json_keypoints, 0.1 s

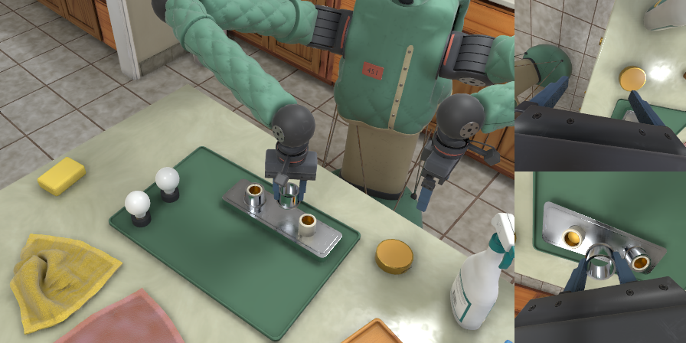R 756 -95 108, -1 -1 -100, 32 -95 0, 46. L 657 209 154, 0 0 -100, 97 -25 0, 110. Camera 1535 154 1004, -65 -27 -71, -39 92 0
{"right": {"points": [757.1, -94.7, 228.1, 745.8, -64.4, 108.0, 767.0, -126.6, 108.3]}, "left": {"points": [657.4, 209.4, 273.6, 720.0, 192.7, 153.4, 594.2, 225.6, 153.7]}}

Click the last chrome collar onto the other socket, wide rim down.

{"right": {"points": [772.2, -53.0, 227.3, 764.1, -29.9, 107.2, 780.2, -76.9, 107.4]}, "left": {"points": [657.6, 210.1, 272.9, 720.3, 193.3, 152.8, 594.5, 226.2, 153.0]}}
